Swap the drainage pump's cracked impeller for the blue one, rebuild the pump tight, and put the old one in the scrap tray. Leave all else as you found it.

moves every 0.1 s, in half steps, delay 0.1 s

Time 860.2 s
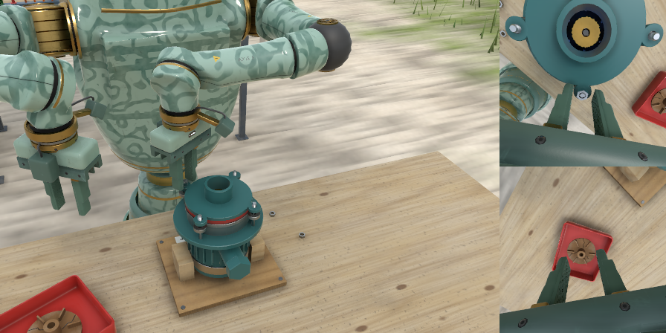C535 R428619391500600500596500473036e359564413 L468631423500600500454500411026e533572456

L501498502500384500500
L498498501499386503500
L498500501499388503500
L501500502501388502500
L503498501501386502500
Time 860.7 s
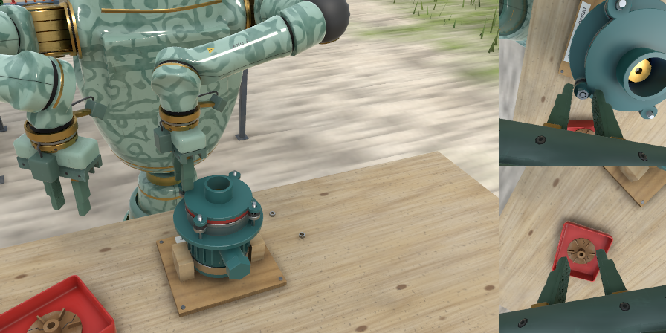C535 R428619391500600500596500473036e359564413 L468631423500600500558500419026e530560457

L501498502501386502500
L499498503501386502500
L500498500500386500500
L500498500500386500500
L500498500499386503500
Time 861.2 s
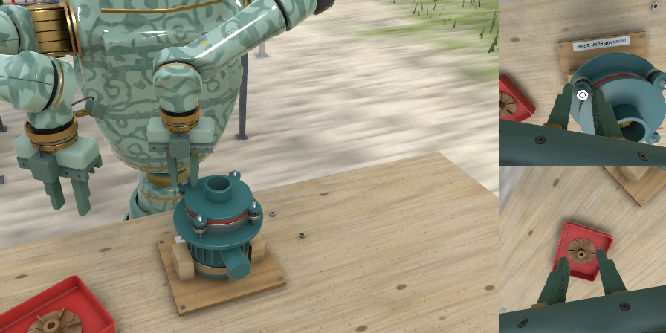C535 R428619391500600500596500473036e359564413 L469631423500600500599500514026e524547460

L499498503499386503500e482474510
L501498502501396502500e491490503
L501500502500436500500
L500500500500478500500
hold
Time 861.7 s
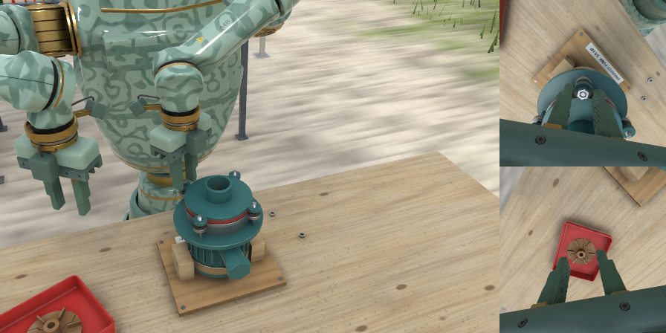C535 R428619391500600500596500473036e359564413 L469631423500600500556500583026e519541462

hold
L501498502500500500474
hold
hold
hold
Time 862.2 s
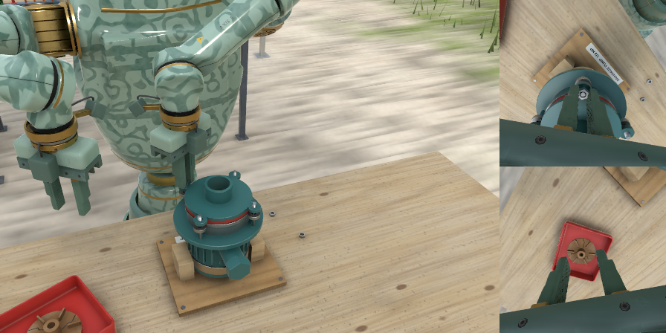C535 R428619391500600500596500473036e359564413 L469630423500600500555500583012e519541462

L500500500500508500500
L500500500500550500500
L501500502499592498500
L501500502499612498500
L501500502500614500500
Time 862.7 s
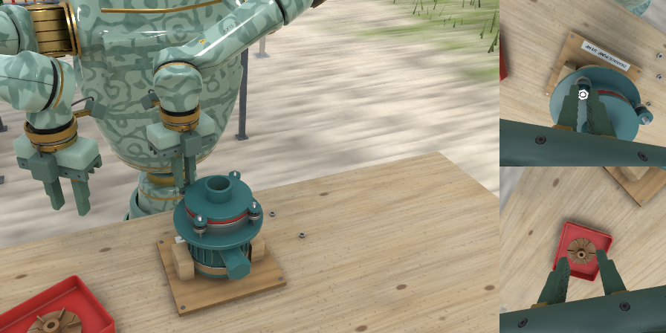C535 R428619391500600500596500473036e359564413 L469630423500600500588500548012e523545461

L501500502502612499500
L501500502501612497500
L501500502499614498500
L501500502499614498500
L501500502501614497500
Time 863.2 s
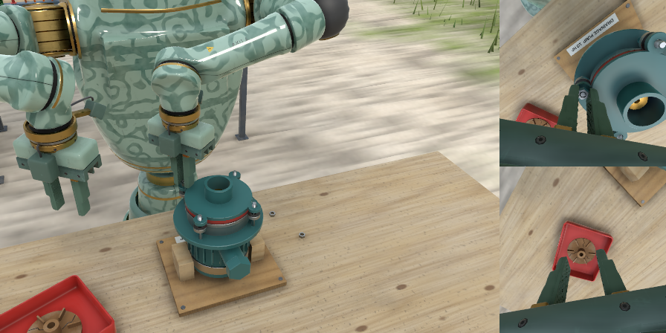C535 R428619391500600500596500473036e359564413 L468631423500600500589500455012e530558458

L501500502501614497500
L503500501499614498500
L503500501500616500500
L503500501499614498500
L503500501499612498500e501548496
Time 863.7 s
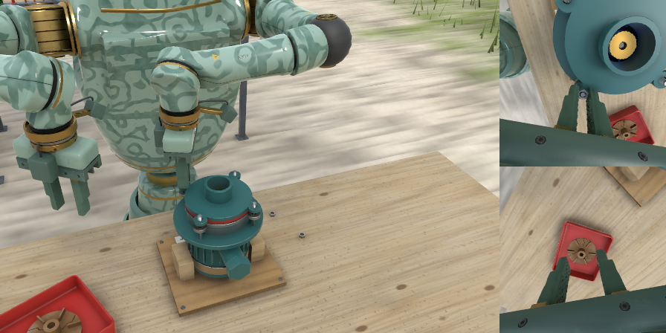C535 R427619391500600500596500473036e359564413 L468631423500600500489500401012e533570456

L502500499499612498500
L502500499499614498500
L502500499499614498500
L502500499499614498500e494546500
L502500499499614498500
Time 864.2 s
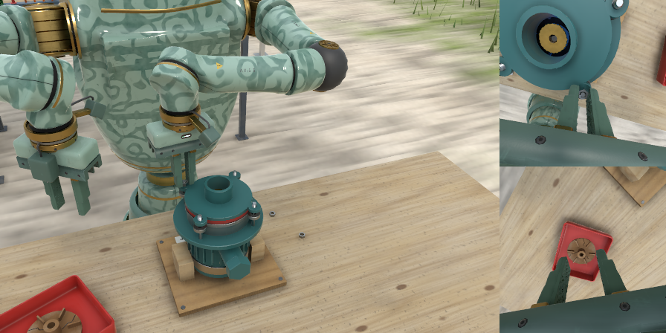C535 R428619391500600500596500474036e359564413 L468631423500600500407500463012e533583455

L502500499499614498500
L500500500499614498500e488546502
L500500500499614498500
L500500500499614498500
L500500500499606498500e494516502
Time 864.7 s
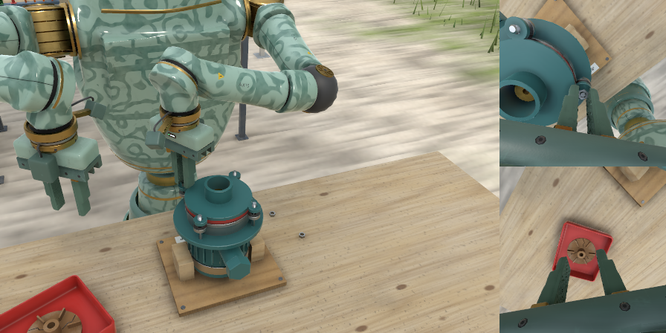C535 R428619391500600500596500474036e359564413 L469631423500600500425500566012e530595456

L500500500500564500500
L500500500500522500500
hold
hold
L500500500500498500514
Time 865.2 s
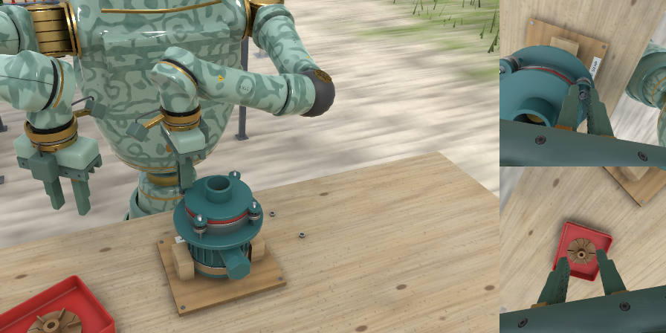C535 R428619391500600500596500473036e359564413 L469631423500600500457500590012e529597456

hold
hold
hold
L499498503500476500500
L499498503500432500500
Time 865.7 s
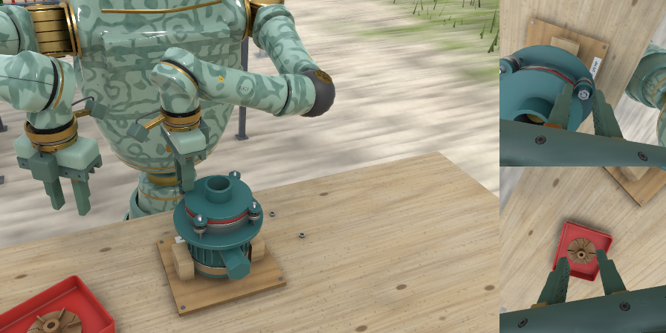C535 R428619391500600500596500473036e359564413 L469631423500600500456500590026e529597456

L501500502498400501500
L501500502498392501500
L501498502501390502500
L498498501501390502500e508462499
L498498501501390502500
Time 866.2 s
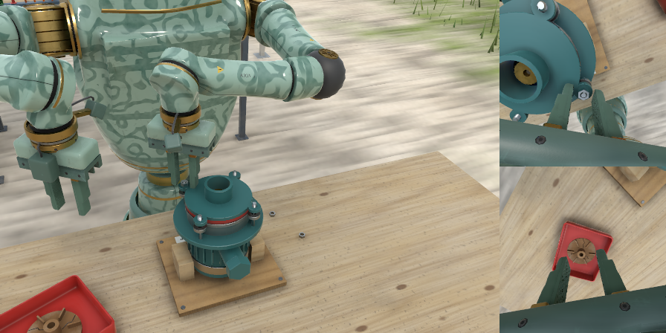C535 R428619391500600500596500473036e359564413 L469631423500600500401500514026e533587455

L500498500500390500500
L500498500498392501500
L501498502499390503500
L501498502501390502500
L500498500501392502500
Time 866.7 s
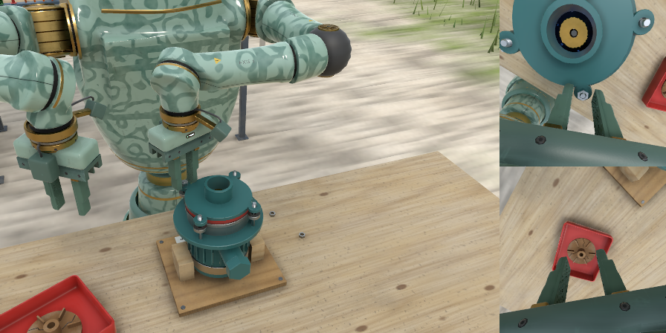C535 R428619391500600500596500473036e359564413 L469631423500600500438500421026e533575456

L498498501501390502500
L501498502500390500500e493460504
L501498502500390500500
L499500503499392503500
L498500501499390503500
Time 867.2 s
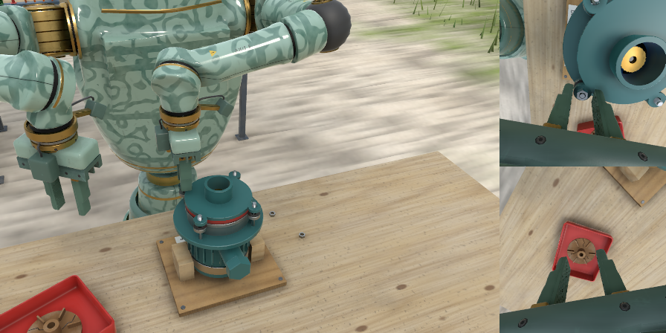C535 R428619391500600500596500473036e359564413 L469631423500600500538500407026e532563457

L500498500501392502500
L500496500501390502500
L501498502500390500500
L501498502500418500500
L500498500501462502500
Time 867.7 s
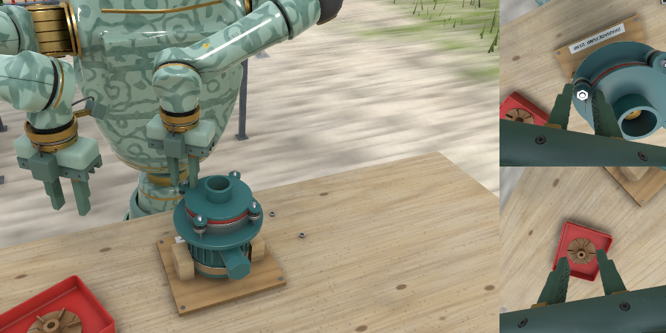C535 R428619391500600500596500473036e359564413 L469631423501600500599499484026e527551459

hold
L501500502500500500500
hold
hold
hold
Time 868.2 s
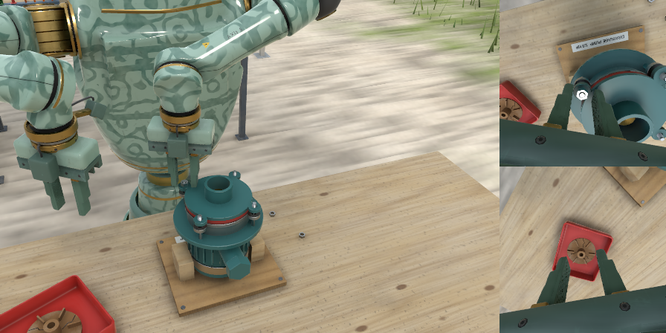C535 R428619391500600500596500473036e359564413 L469631423500600500600500493026e526550459

L500500500500500500474
hold
hold
hold
L501498502500508500500
L501498502500546500500
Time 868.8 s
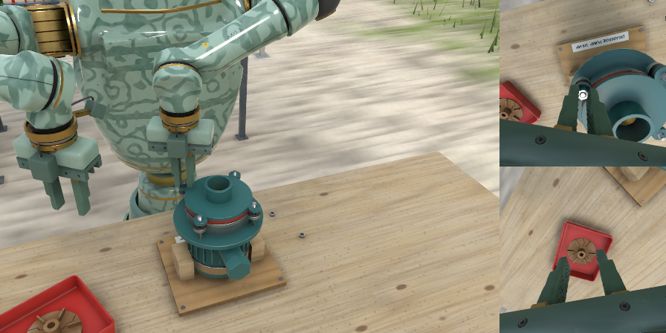C535 R428619391500600500596500473036e359564413 L468631423500600500600500493012e526550459

L501498502500586500500
L501498502499604498500
L501498502499606498500
L503498501499606498500
L503498501499606498500
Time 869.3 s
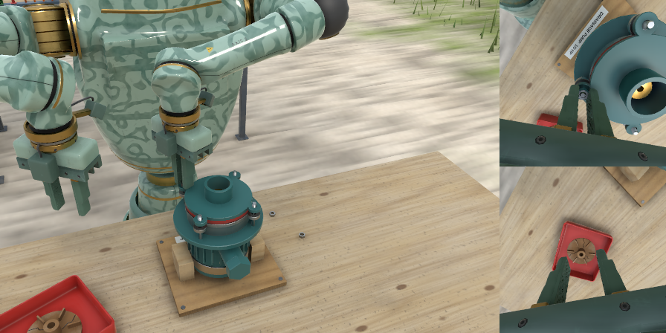C535 R428619391500600500596500473036e359564413 L468631423500600500575500434012e530559457

L503498501501608497500
L503500501501606497500
L503500501499608498500
L502500499499606498500
L502500499499606498500
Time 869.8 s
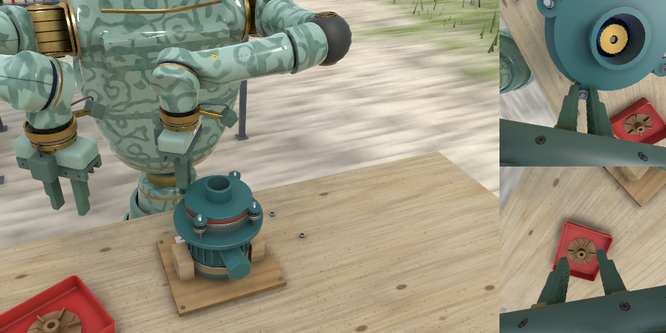C535 R427619391500600500596500473036e359564413 L468631423500600500483500401012e533571456

L502500499499608498500
L502500499499606498500
L502500499499608498500
L502500499499608498500
L502500499499608498500e494546500
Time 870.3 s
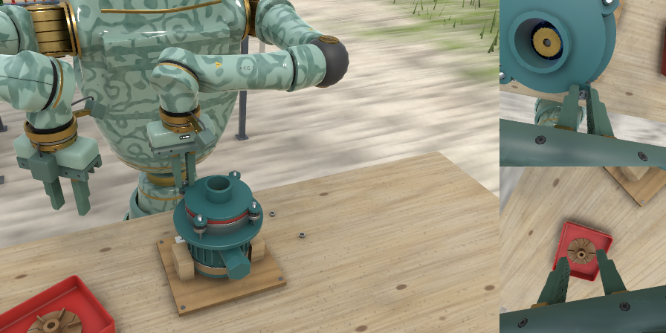C535 R428619391500600500596500473036e359564413 L468631423500600500404500473012e533581455

L502500499499606498500
L500500500499606498500
L500500500499608498500
L500500500500600500500e486540503
L500500500500562500500
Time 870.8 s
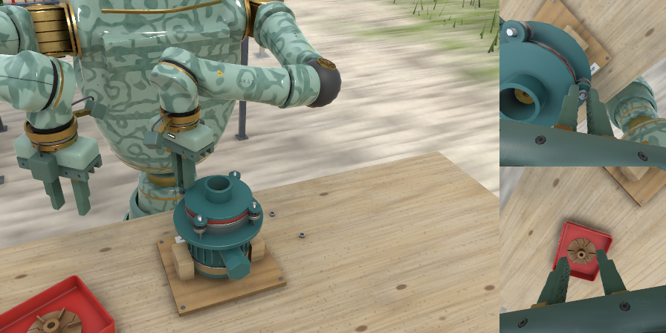C535 R428619391500600500596500474036e359564413 L468631423500600500427500568012e531592455

L500500500500522500500
hold
hold
L501500502500498500514
hold
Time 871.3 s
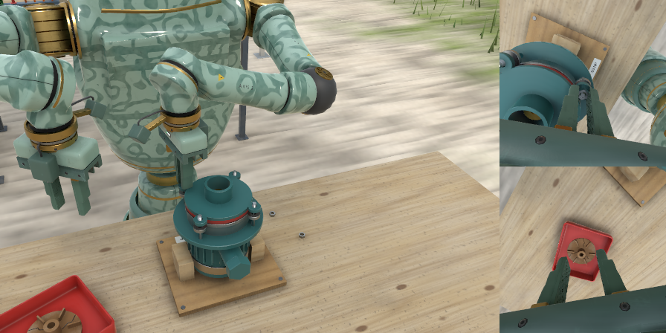C535 R428619391500600500596500473036e359564413 L469631423500600500449500586012e530596456

hold
hold
L499494503
L501472504500498500500
L510452509500490500500
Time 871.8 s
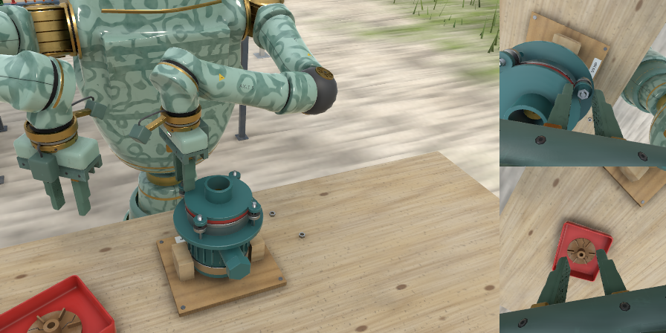C535 R428619391500600500596500474036e359564413 L469631423500600500448500586026e530596456

L539454527500462500500
L569468549500434500500
L591484562500416500500e601456549
L599494568501406502500
L599500568501404502500
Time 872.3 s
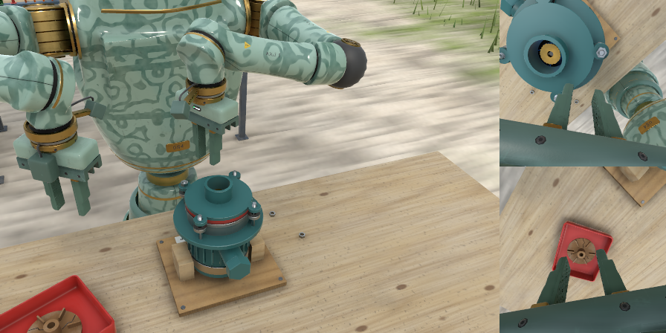C535 R428619391500600500596500474036e359565413 L482621433500600499417501555026e546582462

L599506568503402501500
L591522562503398501500
L582542557502390499500
L563568544502390499500e549522570
L544592532501390502500
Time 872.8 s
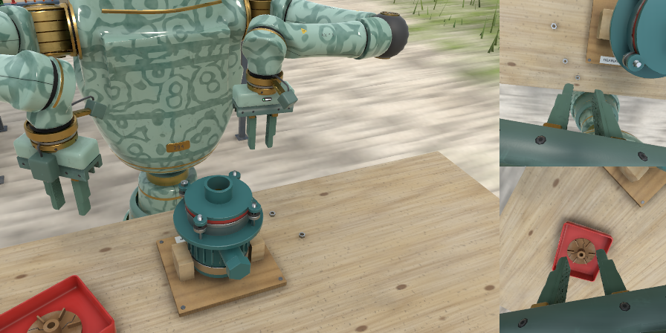C535 R428619391500600500596500473036e359565413 L505625448500600499403499474026e570576485

L528608520501396502500
L514612510500404500500
L508608506500412500500
L506598504500424500500
L506580504500448500500
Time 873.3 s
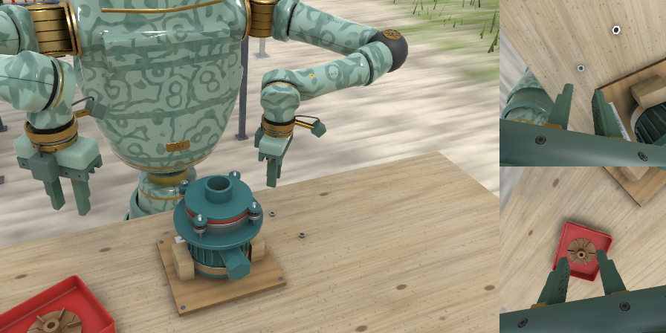C535 R428619391500600500596500473036e359564413 L514655455500600500476500403026e574590494

L503558503500474500500
L501528502498490501500
hold
hold
L500500500
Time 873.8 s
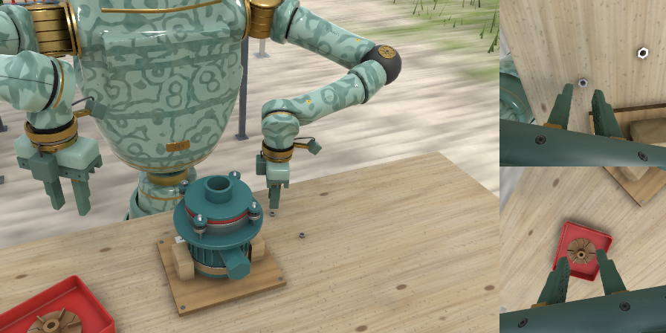C535 R428619391500600500596500473036e359564413 L515668456500600500502500400026e573598496

L500500500
L498510501
L498528501
L500536500500498500500
L500534500
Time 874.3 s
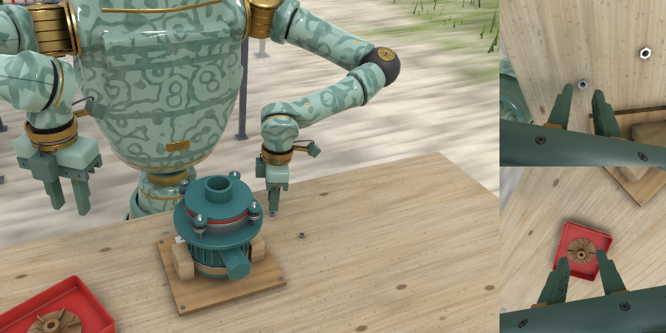C535 R428619391500600500596500473036e359564413 L514671456500600500502500400026e573600496

L500528500
L500520500
L501512502
hold
hold
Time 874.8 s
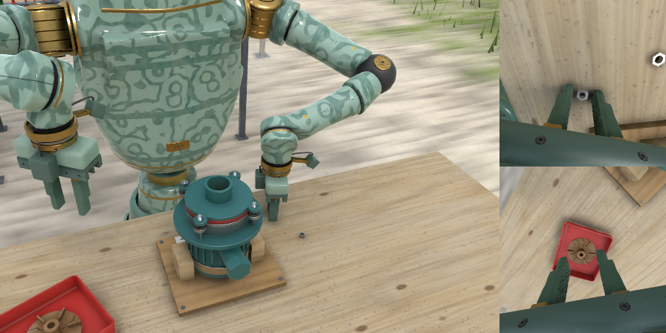C535 R428619391500600500596500473036e359564413 L514678456500600500503500400026e572604496

L501504502500500500474
hold
hold
hold
L499488498
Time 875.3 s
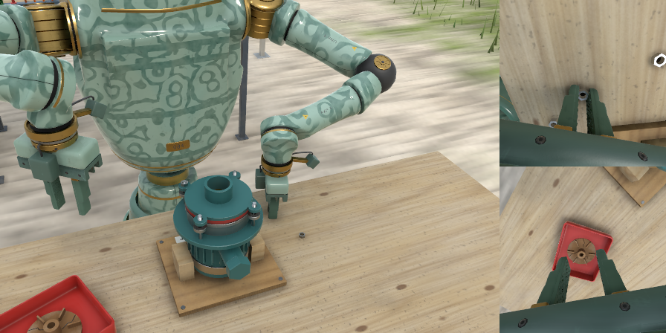C535 R428619391500600500596500474036e359564413 L515678456500600500503500400012e572604496

L499462498499498498500
L497430499500488500500
L497406499500470500500
L497390497500446500500
L498382494501420502500
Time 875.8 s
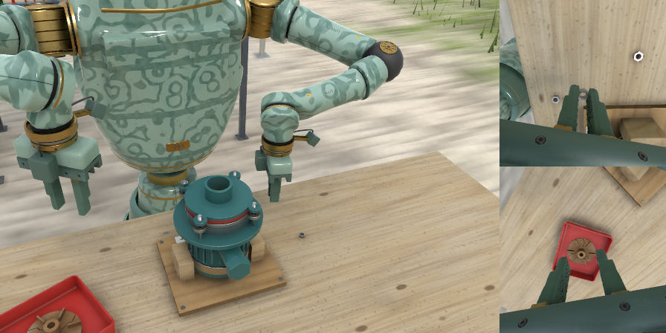C535 R428619391500600500596500473036e359564413 L514661455500600499519499402012e573596495

L497382491501402502500
L496384487501394502500
L490394476501390502500
L487408460501388502500
L482430445501390502500
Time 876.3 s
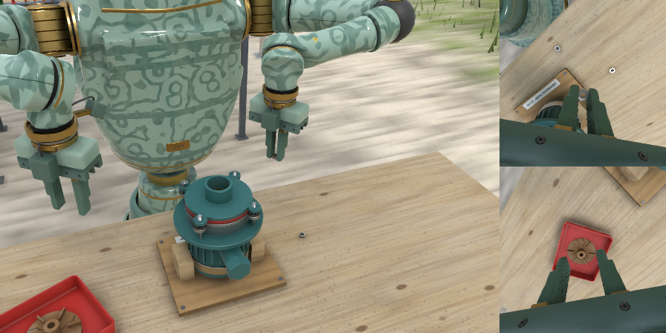C535 R428619391500600500596500473036e359564413 L513633451500600499586499450012e573570491

L477450425501390502500
L472470410499392503500
L469486396498392501500
L468494393498396501500
L469498396496404501500
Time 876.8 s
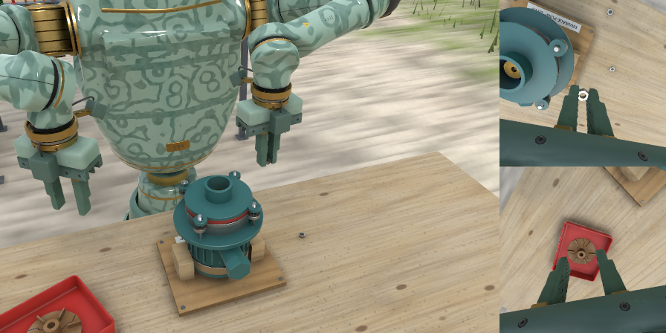C535 R428619391500600500596500473036e359564413 L506621426500600501582499558012e558554478

L475502413496420501500
L482510439498442501500
L490512465498466501500
hold
L500502500
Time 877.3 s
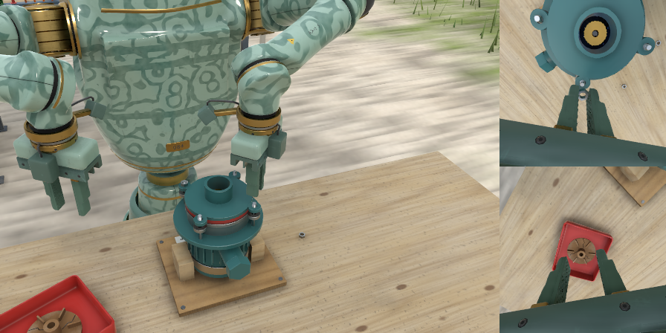C535 R428619391500600500596500474036e359564413 L501623409500600501539499592012e543552466

hold
hold
L500500500
L500502500
L501516502
L501530502
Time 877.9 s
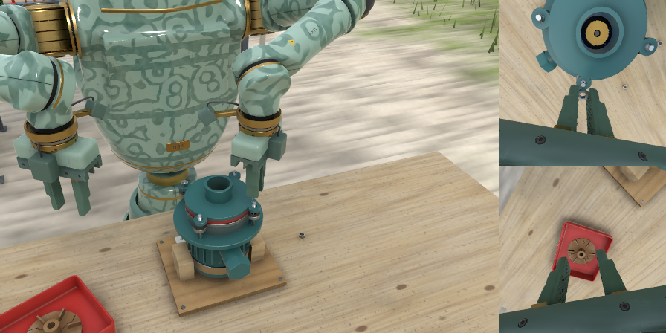C535 R428619391500600500596500473036e359564413 L501623409500600500538500592012e543552466

L500528500
L500520500
L501514502
L499510503499506498500
L500506500499548498500
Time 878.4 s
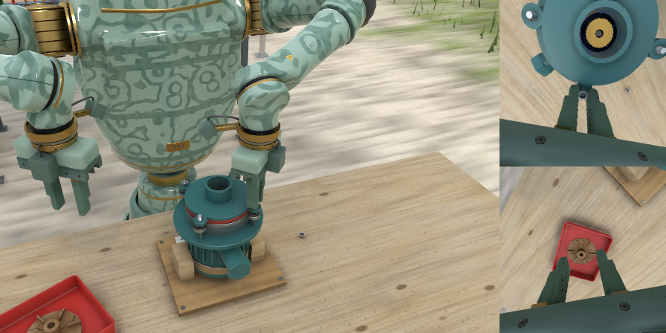C535 R428619391500600500596500473036e359564413 L501630409500600500539500592012e543555465

L500504500500592500500
L500504500500610500500
L500504500502614499500
L500504500501616497500
L500504500499618498500
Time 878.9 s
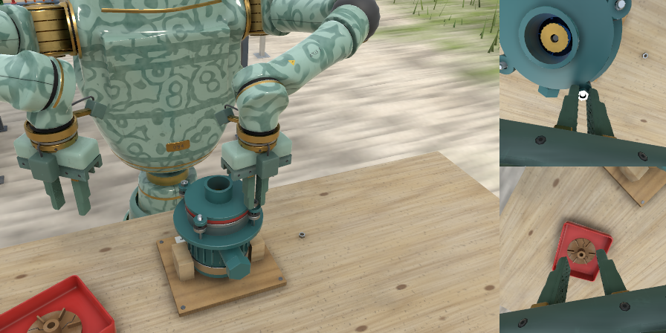C535 R428619391500600500596500473036e359564413 L501630409500600500592500539012e546563464

L500504500500614500500
L500504500501614497500
L500504500501616497500
L500504500501618497500
L500504500499614498500
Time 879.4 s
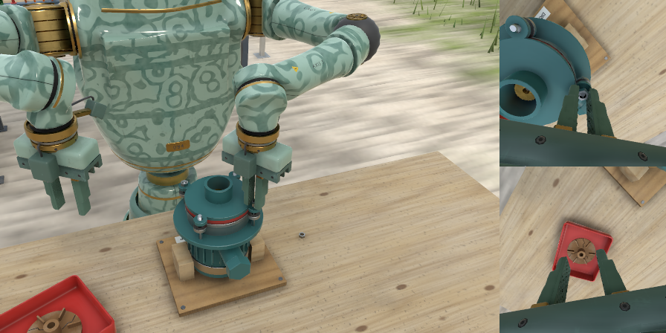C535 R428619391500600500596500473036e359564413 L501630409500600500576500435012e548573464

L500504500499614498500
L502504499501616497500
L502504499501618497500e495546497
L500504500500616500500
L500504500500616500500
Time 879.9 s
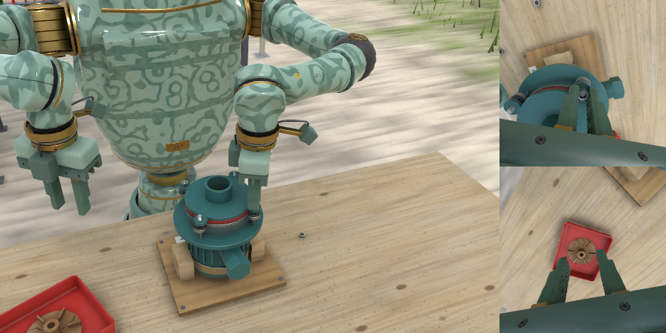C535 R428619391500600500596500473036e359564413 L501630409500600500478500402012e548583463

L500504500499616498500
L500504500499618498500
L500504500501616497500
L500504500502616499500e485544499
L500504500500616500500
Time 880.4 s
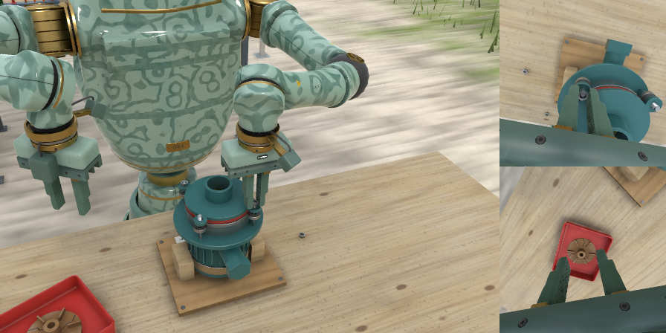C535 R428619391500600500596500473036e359564413 L501630409500600500403500474012e546592463

L500504500500618500500e492522501
L500504500500616500500e498504501
L500504500499606498500e500502500
L500504500499568498500
hold
